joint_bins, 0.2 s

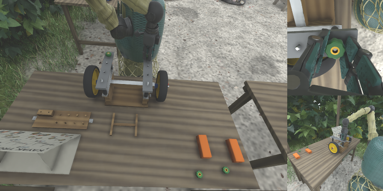R joints 170 33 35 127 -35 -68 2, 487 -148 263, 0 0 -100, -75 66 0, 30. Torso joints 442. Base. Camera 1063 -436 768, -51 26 -82, 35 93 8

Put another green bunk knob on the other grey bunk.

128 128 127 128 129 129 204 42 128 128 128 128
